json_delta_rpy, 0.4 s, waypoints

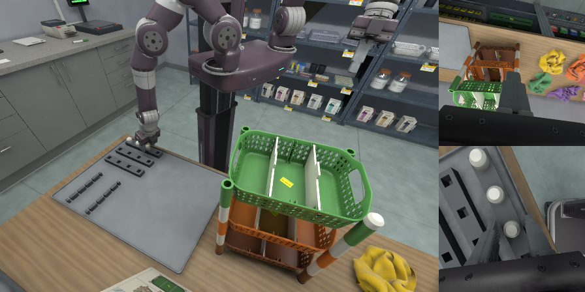R -138 -449 42, -36 -4 -93, -13 99 0, 41. L 415 -3 480, 13 -34 -93, 93 37 0, 0. Base. Camera 567 -671 680, -52 51 -68, 67 74 5

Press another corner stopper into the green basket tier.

{"right": {"position": {"x": 0.0, "y": -0.2, "z": 0.4}, "rotation": {"roll": -0.2, "pitch": 0.4, "yaw": 0.4}}, "left": {"position": {"x": -0.5, "y": 0.2, "z": 0.5}, "rotation": {"roll": 0.0, "pitch": -0.2, "yaw": -0.5}}, "base": {"forward": 0.0, "left": -0.3, "turn_left": 0.1}}
